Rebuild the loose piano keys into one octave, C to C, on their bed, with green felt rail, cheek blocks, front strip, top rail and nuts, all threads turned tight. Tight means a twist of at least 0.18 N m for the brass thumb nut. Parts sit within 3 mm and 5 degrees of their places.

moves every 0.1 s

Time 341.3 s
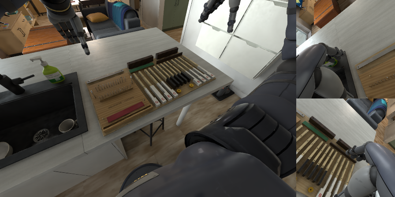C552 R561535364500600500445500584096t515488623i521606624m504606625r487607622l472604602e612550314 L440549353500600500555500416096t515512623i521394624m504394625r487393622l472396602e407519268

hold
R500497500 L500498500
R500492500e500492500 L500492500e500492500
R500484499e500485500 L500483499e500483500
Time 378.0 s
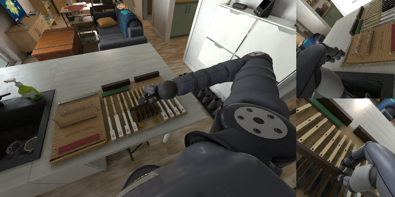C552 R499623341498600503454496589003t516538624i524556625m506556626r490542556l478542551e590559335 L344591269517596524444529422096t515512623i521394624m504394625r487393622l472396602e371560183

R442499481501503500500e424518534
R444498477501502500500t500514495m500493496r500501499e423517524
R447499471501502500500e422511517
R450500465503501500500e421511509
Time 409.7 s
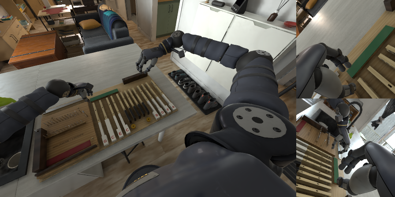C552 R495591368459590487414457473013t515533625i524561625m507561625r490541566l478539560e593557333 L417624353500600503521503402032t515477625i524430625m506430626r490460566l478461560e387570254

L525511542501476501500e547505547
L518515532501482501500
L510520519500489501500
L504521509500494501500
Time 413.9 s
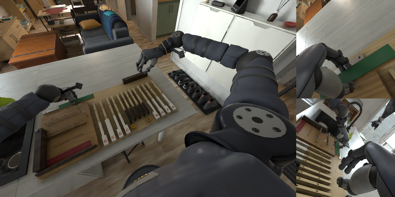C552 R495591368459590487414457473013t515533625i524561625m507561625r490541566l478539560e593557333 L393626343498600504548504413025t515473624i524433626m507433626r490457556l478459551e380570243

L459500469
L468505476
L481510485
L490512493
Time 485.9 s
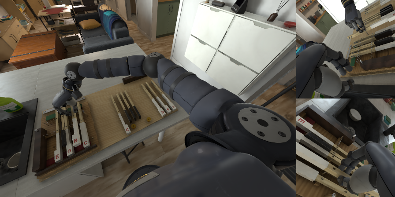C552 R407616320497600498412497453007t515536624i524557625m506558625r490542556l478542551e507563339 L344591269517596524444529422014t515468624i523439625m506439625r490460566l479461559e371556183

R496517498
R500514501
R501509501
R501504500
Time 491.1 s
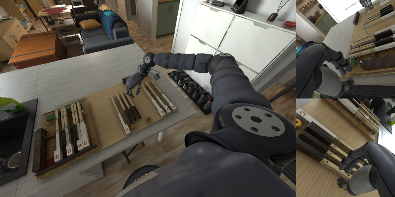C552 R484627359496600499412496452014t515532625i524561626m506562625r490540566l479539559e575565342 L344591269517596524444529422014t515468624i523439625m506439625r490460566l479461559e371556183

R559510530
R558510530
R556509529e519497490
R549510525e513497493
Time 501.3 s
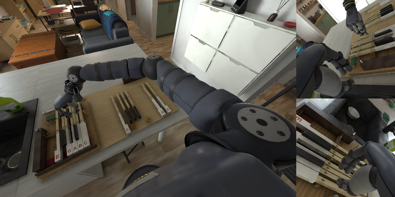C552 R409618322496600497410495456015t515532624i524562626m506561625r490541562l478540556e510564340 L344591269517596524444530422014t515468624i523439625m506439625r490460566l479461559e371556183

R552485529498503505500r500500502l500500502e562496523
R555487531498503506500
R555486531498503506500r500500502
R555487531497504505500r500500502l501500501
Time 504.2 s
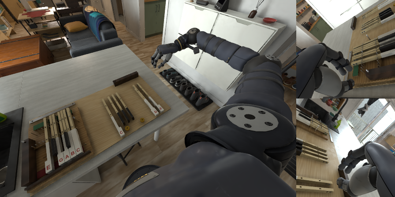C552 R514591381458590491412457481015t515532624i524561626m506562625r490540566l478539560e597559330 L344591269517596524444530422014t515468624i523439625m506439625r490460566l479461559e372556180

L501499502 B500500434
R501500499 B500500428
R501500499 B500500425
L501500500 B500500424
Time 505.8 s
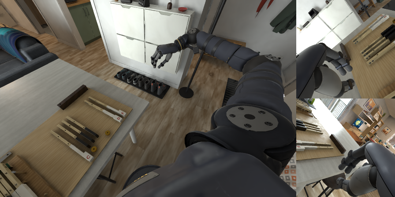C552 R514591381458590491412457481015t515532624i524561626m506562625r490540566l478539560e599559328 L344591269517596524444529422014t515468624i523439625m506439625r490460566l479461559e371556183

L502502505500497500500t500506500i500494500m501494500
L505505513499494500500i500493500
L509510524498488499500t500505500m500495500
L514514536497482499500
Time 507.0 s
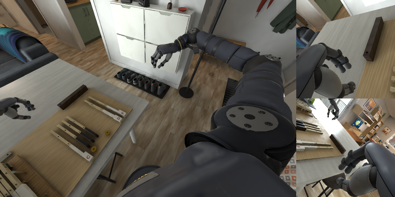C552 R514591381458590491412457481015t515532624i524561626m506562625r490540566l478539560e599559328 L363611319503599515527514405027t515474624i523432625m506432625r490460566l479461559e368560206

L521522558496471500500e510517568
L521522560496470500500
L521522559495470500500
L521522559495470500500
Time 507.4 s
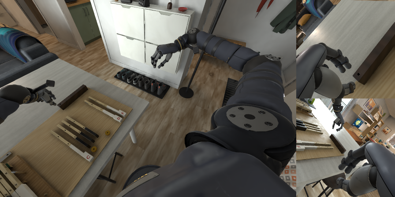C552 R514591381458590491412457481015t515532624i524561626m506562625r490540566l478539560e599559328 L371621344499600509564507424027t515474624i523432625m506432625r490460566l479461559e376567236

L520520555496472501500
L518517547496476501500
L514513537497480501500
L509509525498486501500
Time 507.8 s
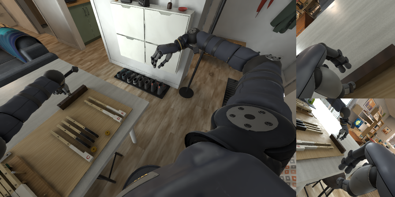C552 R514591380458590491412457481015t515532624i524561626m506562625r490540566l478539560e598559328 L378628362497600502585504448027t515474624i523432625m506432625r490460566l479461559e397570264

L505505514499492500500
L502502505
hold
L499500499
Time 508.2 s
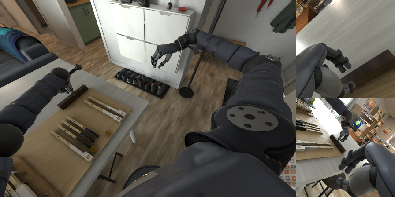C552 R514591381458590491412457481015t515532624i524561626m506562625r490540566l478539560e599559328 L379629364498600502588503452027t515474624i523432625m506432625r490460566l479461559e405570271

hold
L500501500
L500504500500499501500
L500508499
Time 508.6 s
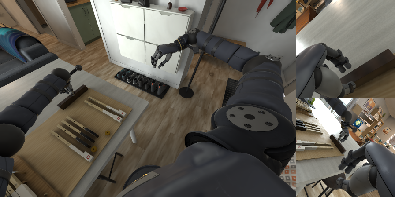C552 R514591381458590491412457481015t515532624i524561626m506562625r490540566l478539560e599559328 L379630364497600502588504453027t515474624i523432625m506432625r490460566l479461559e405571271

L500509499
L500508499
L500506500
L500504500
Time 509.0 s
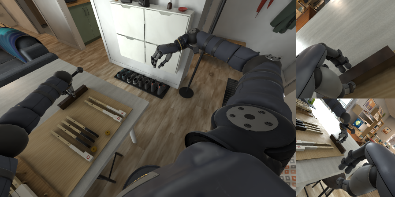C552 R514591381458590491412457481015t515532624i524561626m506562625r490540566l478539560e599559328 L379633364497600502588504453027t515474624i523432625m506432625r490460566l479461559e407572271

hold
hold
Lt500494500i500505500m500504500
hold
Lt500497500i500505500m500504500
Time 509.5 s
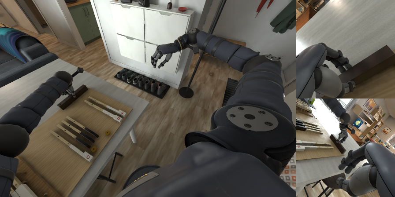C552 R514591381458590491412457481015t515532624i524561626m506562625r490540566l478539560e599559328 L379634364497600502588504452022t515472625i524435626m506434625r490460566l479461559e407572271

Lt501496499i500502499m500501499
Lt501488496i499505498m500504498r500500498l500500498
Lt502480494i499509497m500508497r500500497
Lt502478493i499511497m500510497r500500497l501500497
Lm500510496r500500497
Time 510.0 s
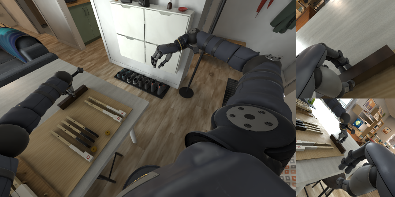C552 R514591381458590491412457481015t515532624i524561626m506562625r490540566l478539560e599559328 L379634364497600502588504453020t515470624i524435625m507435625r490460563l479461557e407572271

Lr500500497l501499498
L500500500r500500497l501500498
Lr500500497l500500498
L500498500
L500494500r500499497l500500498
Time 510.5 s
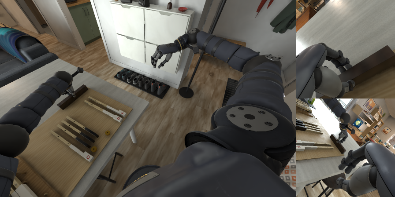C552 R514591381458590491412457481015t515532624i524561626m506562625r490540566l478539560e599559328 L379633364497600502588504453020t515470624i524436625m507435625r490460559l479460554e407572271

L501488499500501500500
L503481498500502500500e489490497
L506476497500506500500r499499499l500499499e483487492
L513475494500513500500
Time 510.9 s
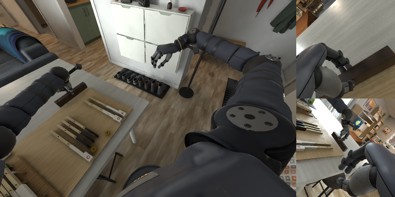C552 R514591381458590491412457481015t515532624i524561626m506562625r490540566l478539560e599559328 L381625363496600502585504447020t515470624i524436625m507435625r490459557l479460552e402569269

L522479490500520499500
L530484488500527499500r500499499l500499499
L535489486500532500500
L538491484500534500500
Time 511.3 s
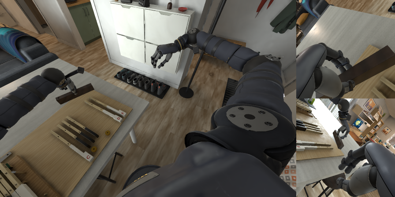C552 R514591381458590491412457481015t515532624i524561626m506562625r490540566l478539560e599559328 L394619358497600503556504418020t515470624i524436625m507435625r490458556l478458551e391568259

L539491484500535499500e481496478
L539491485500535499500e485495482
L539491485500535499500e489497486
L539491485500535499500e492497490
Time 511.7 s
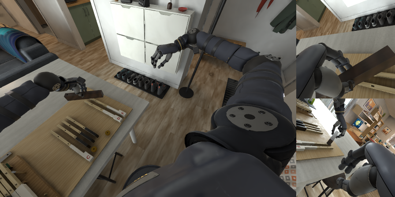C552 R514591381458590491412457481015t515532624i524561626m506562625r490540566l478539560e599559328 L411616351499600504509504400020t515470624i524436625m507435625r490458556l478458551e384567251

L538491485500535500500
L539491485500535500500
L539491485500535499500
L539491486500536499500t503478493r500499500
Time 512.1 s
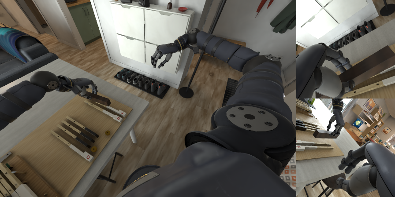C552 R514591381458590491412457481015t515532624i524561626m506562625r490540566l478539560e599559328 L427612345501600504459503409020t515470624i524436625m507435625r490458556l478458551e382566249

L539491486500536499500
L539491486500535499500
L540492485500535499500
L540491485500535499500
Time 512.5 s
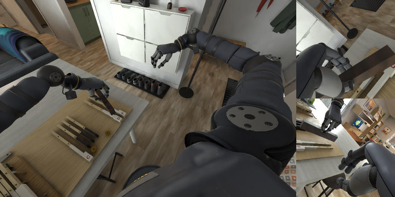C552 R514591381458590491412457481015t515532624i524561626m506562625r490540566l478539560e599559328 L444609338503600503419504441020t515470624i524436625m507435625r490457556l478458551e386567253

L538491486499534500500e517499521
L533492488499530500500e518497522
L527494490500524499500e515499517
L519496493500516499500
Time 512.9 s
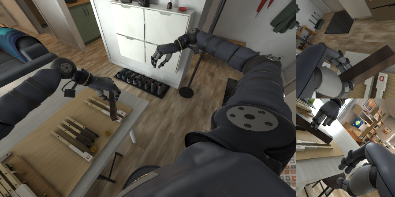C552 R514591380458590491412457481015t515532624i524561626m506562625r490540566l478539560e598559328 L457606333504600501402504478020t515470624i524436625m507435625r490457556l478458551e392567261

L510497495500510500500
L504498498
hold
hold
hold
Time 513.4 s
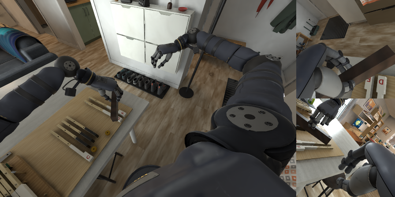C552 R514591381458590491412457481015t515532624i524561626m506562625r490540566l478539560e599559328 L459606332504600501401504484020t515470624i524436625m507435625r490457556l478458551e395567263

B500500504
B500500512
B500500523
R498500499 B500500534
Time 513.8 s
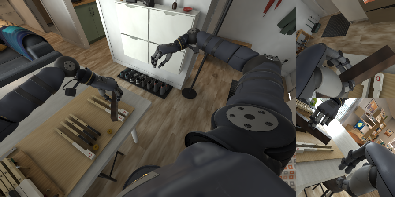C552 R514591381458590491412457481015t515532624i524561626m506562625r490540566l478539560e599559327 L459606332503600501401504484020t515470624i524436625m507435625r490457556l478458551e395567264

R497500499 L498499499 B500500545
L498499499 B500500554
R498499499 L498499499 B500500561
B500500567
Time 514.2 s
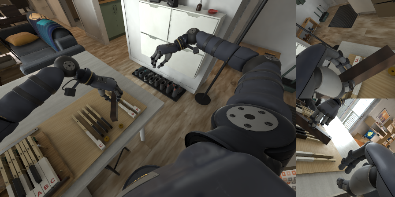C552 R513591380458590491412457481015t515532624i524561626m506562625r490540566l478539560e601559326 L458605332504600501401504484020t515470624i524436625m507435625r490457556l478458551e395567266

B500500572
R499499500 L499500499 B500500577
B500500580
R499500499 B500500582
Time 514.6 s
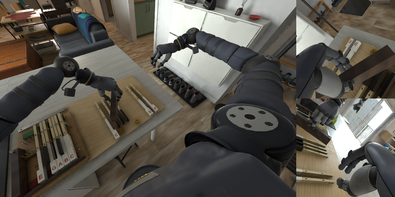C552 R513591381458590491412457481015t515532624i524561626m506562625r490540566l478539560e601559325 L458606332504600501401504484020t515470624i524436625m507435625r490457556l478458551e396567266

L500499499 B500500581
B500500580
B500500576
B500500572
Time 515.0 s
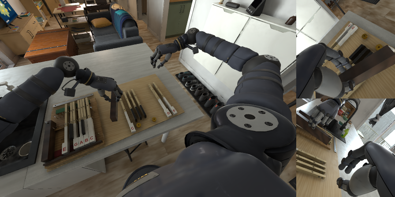C552 R513591380458590491412457481015t515532624i524561626m506562625r490540566l478539560e601559326 L458606332504600501401504484020t515470624i524436625m507435625r490457556l478458551e396567266

B500500566
B500500560
R501499500 B500500551
B500500542
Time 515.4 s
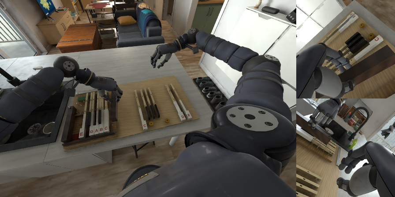C552 R513591381458590491412457481015t515532624i524561626m506562625r490540566l478539560e600559327 L458606332504600501401504484020t515470624i524436625m507435625r490457556l478458551e395567265

R502500500 L502499500 B500500532
B500500522
R502500500 B500500511
R502499499
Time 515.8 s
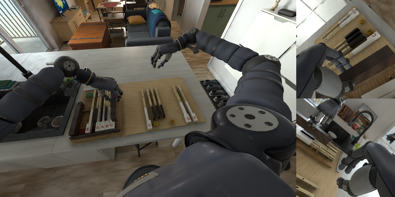C552 R514591381458590491412457481015t515532624i524561626m506562625r490540566l478539560e599559328 L459606332504600501401504484020t515470624i524436625m507435625r490457556l478458551e395567263

R502499499 L501499500
L501499500
R500500500
hold
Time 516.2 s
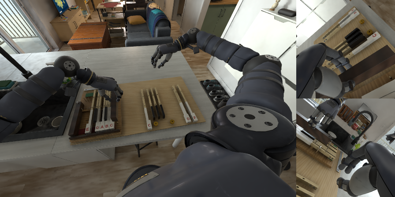C552 R514591381458590491412457481015t515532624i524561626m506562625r490540566l478539560e599559328 L459605332504600501401504484020t515470624i524436625m507435625r490457556l478458551e394567263

hold
hold
L499503499
L498506498
L496509497500499500500
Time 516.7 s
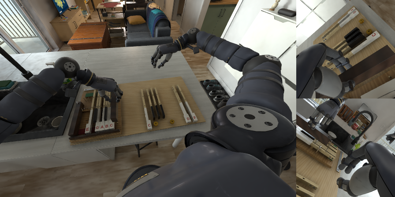C552 R514591381458590491412457481015t515532624i524561626m506562625r490540566l478539560e598559328 L458607332504600501401504484020t515470624i524436625m507435625r490457556l478458551e394568263

L496509497
L496509497499499500500
L498507498
L499504499
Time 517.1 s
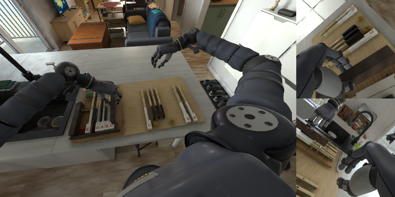C552 R514591381458590491412457481015t515532624i524561626m506562625r490540566l478539560e599559328 L457611331504600500402504482020t515470624i524436625m507435625r490457556l478458551e394570261

hold
hold
hold
L500502499
L500504499
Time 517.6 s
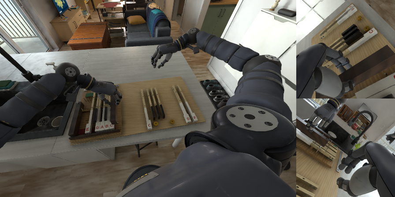C552 R514591381458590491412457481015t515532624i524561626m506562625r490540566l478539560e599559328 L457611331504600500402504482020t515470624i524436625m507435625r490457556l478458551e393570261

L500505499
L500504499
L500504499
L500503499
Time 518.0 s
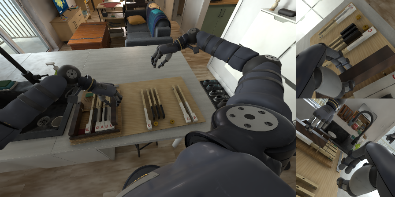C552 R514591381458590491412457481015t515532624i524561626m506562625r490540566l478539560e599559328 L457613331504600500402504482020t515470624i524436625m507435625r490457556l478458551e394571261

L500502500499500499500
L500502500
L500502500499500500500
L500502500499500500500
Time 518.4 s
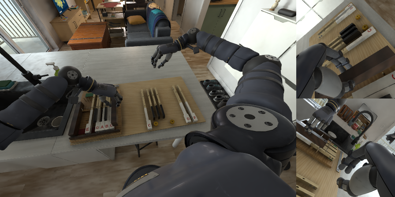C552 R514591381458590491412457481015t515532624i524561626m506562625r490540566l478539560e599559328 L457615331504600499402504482020t515470624i524436625m507435625r490457556l478458551e394572261

L500502501
L500502501499500500500
L500501500
Lt504479493m499509497
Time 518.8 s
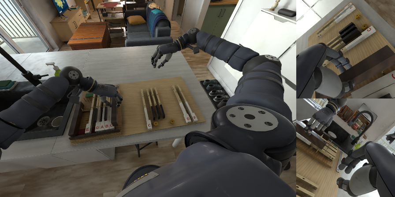C552 R514591381458590491412457481015t515532624i524561626m506562625r490540566l478539560e599559328 L457616331504600498402504482020t515470624i524436625m507435625r490457556l478458551e395573261

hold
hold
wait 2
L499499499
hold
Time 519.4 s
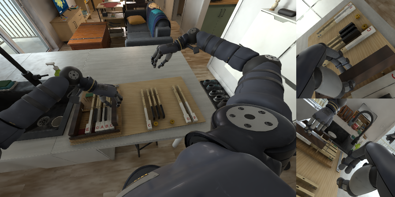C552 R514591381458590491412457481015t515532624i524561626m506562625r490540566l478539560e599559328 L456616331504600498402504482020t516470624i524436625m506435625r490457556l478458551e395573261

hold
hold
L500500500
L500502500499501499500
L500504500
